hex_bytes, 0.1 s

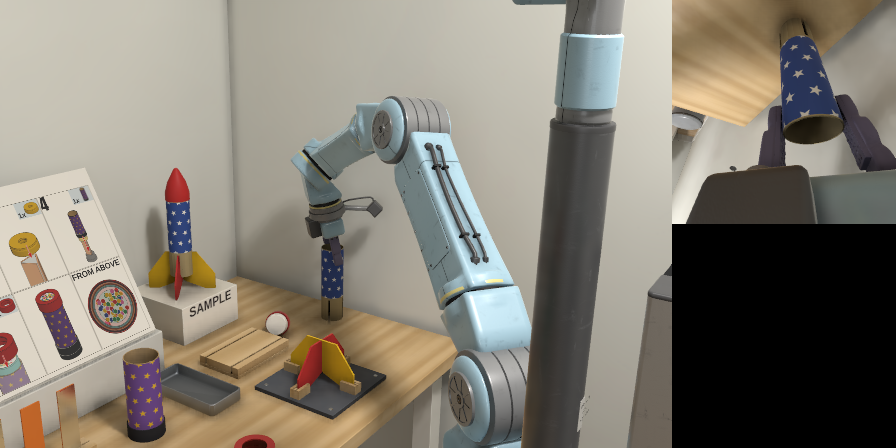R 5 525 1424, 20 98 6, -28 0 96, 42. Camera 660, 0 30 95, 100 -1 0

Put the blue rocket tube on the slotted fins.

7FA7FA7E18008008006E3
